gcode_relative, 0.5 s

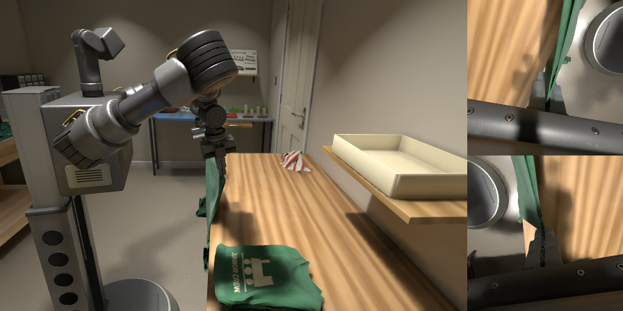R 451 -152 210, 19 11 -98, 98 0 19, 3. L 458 150 177, 19 -12 -98, -98 0 -19, 3. Base. Camera 264 -949 566, 26 90 -34, 96 -26 2

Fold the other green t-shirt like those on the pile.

T1 G91 G1 X49.2 Y-0.4 Z-53.4 A-2.6 B-2.2 C-0.7 S0.0
T2 G91 G1 X50.7 Y1.0 Z-52.5 A1.0 B-2.1 C0.0 S0.0
